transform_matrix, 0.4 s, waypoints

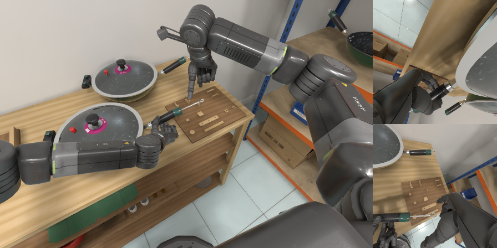R 507 -245 230, -25 20 -95, 69 -65 -32, 72, tips 15 -13 123, 15 106 123, 6 43 74, -10 40 66, -21 39 59. L 520 -111 105, 97 -25 -2, 13 44 89, 24, tips 15 -27 124, 24 -66 126, 7 -65 125, -10 -43 55, -22 -42 51. Base. Head -22 50. Camera 65 -31 634, 59 -24 -77, -38 -93 0
right matrix: 0.680 0.688 -0.252 0.507 0.732 -0.652 0.195 -0.245 -0.030 -0.318 -0.948 0.230; gripper: 0.072; thumb: 0.015 -0.013 0.123; index: 0.015 0.106 0.123; middle: 0.006 0.043 0.074; ring: -0.010 0.040 0.066; little: -0.021 0.039 0.059
left matrix: 0.209 0.135 0.969 0.520 0.862 0.442 -0.248 -0.111 -0.461 0.887 -0.024 0.105; gripper: 0.024; thumb: 0.015 -0.027 0.124; index: 0.024 -0.066 0.126; middle: 0.007 -0.065 0.125; ring: -0.010 -0.043 0.055; little: -0.022 -0.042 0.051
base: 0.000 0.000 0.000
head: -0.385 0.871

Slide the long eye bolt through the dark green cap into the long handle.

right matrix: 0.783 0.574 -0.240 0.505 0.621 -0.700 0.351 -0.257 0.033 -0.424 -0.905 0.224; gripper: 0.044; thumb: 0.015 0.007 0.125; index: 0.015 0.085 0.126; middle: 0.006 0.044 0.074
left matrix: 0.202 0.137 0.970 0.520 0.859 0.450 -0.243 -0.112 -0.470 0.882 -0.027 0.106; gripper: 0.009; thumb: 0.017 -0.043 0.119; index: 0.023 -0.060 0.124; middle: 0.005 -0.055 0.122; ring: -0.010 -0.043 0.056; little: -0.021 -0.042 0.051
base: 0.000 0.001 0.000
